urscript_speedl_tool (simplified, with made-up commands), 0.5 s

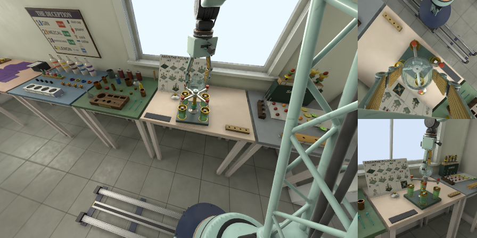R 109 395 644, 0 100 0, -94 0 -35, 107. Base. Camera 660, 0 75 66, 100 0 0

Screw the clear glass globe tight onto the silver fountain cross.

speedl(in_tool([0.002, 0.001, 0.000, 0.00, 0.00, -0.29]), a=5)
rq_move(78)
set_base([0.000, 0.000, 0.000])
